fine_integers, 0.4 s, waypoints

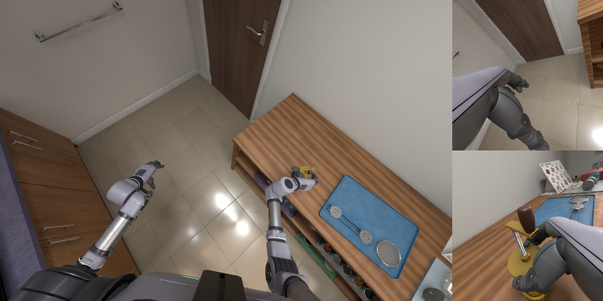R 463 -382 101, 72 -27 -64, -33 -94 3, 61, tips 14 8 124, 23 80 125, 5 87 125, -12 43 55, -28 40 51. L 318 381 117, 0 0 -100, -100 0 0, 96, tips 15 12 123, 26 -105 124, 5 -106 125, -16 -106 122, -40 -102 103. Base. Camera 217 8 888, 36 6 -93, 16 -99 0
46304,-38210,10068,26643,-4399,12389,6070,1430,796,12410,2349,7998,12497,500,8734,12513,-1179,4297,5538,-2768,3986,5113,31780,38093,11663,-22206,22200,-56,9600,1501,1196,12309,2592,-10541,12444,500,-10618,12530,-1612,-10633,12168,-3972,-10202,10319,0,0,0

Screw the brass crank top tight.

45529,-37722,8525,26320,-6230,11877,4587,1815,5083,11366,2236,5966,12131,500,6231,11927,-1163,4258,5565,-2746,3993,5106,31483,38326,11677,-22204,22209,-16,9600,1500,1195,12310,2592,-10540,12445,500,-10616,12531,-1612,-10633,12168,-3972,-10201,10319,1,10,0
